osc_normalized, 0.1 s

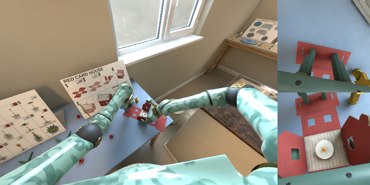R 429 -101 18, 29 50 -82, 86 -51 -1, 110. L 501 17 13, 0 0 -100, 85 -52 0, 36. Base. Camera 119 -11 626, 66 -9 -75, -14 -99 0

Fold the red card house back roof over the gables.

[0.002, -0.001, -0.001, 0.000, 0.000, 0.000, -0.94, 0.017, 0.031, 0.036, 0.000, 0.000, 0.000, 0.35, 0.000, 0.000, 0.000]
